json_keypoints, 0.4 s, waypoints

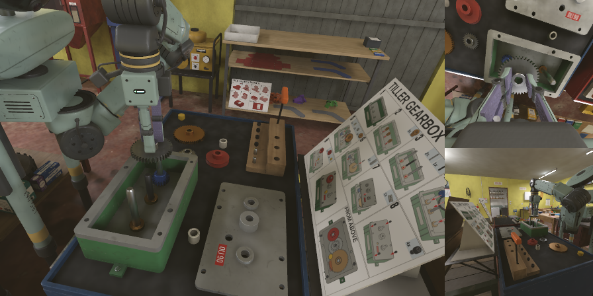R 463 -200 179, 0 1 -100, 2 -100 -1, 26. Base. Camera 558 -651 480, 9 81 -58, 100 -7 6
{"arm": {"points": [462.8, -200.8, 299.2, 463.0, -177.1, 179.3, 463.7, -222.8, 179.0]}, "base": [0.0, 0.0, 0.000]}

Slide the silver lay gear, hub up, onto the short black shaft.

{"arm": {"points": [452.4, -216.9, 263.2, 452.5, -206.9, 143.2, 452.8, -226.9, 143.2]}, "base": [0.0, 0.2, 0.000]}
